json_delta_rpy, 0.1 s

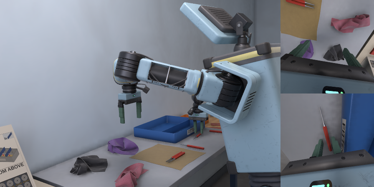R 441 -383 32, 0 0 -100, 99 12 0, 28. L 492 197 231, 0 0 -100, 0 100 0, 110. Base. Camera -379 1241 534, 61 -78 -14, -79 -61 -5

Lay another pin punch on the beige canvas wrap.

{"right": {"position": {"x": 0.6, "y": -0.9, "z": -4.5}}}
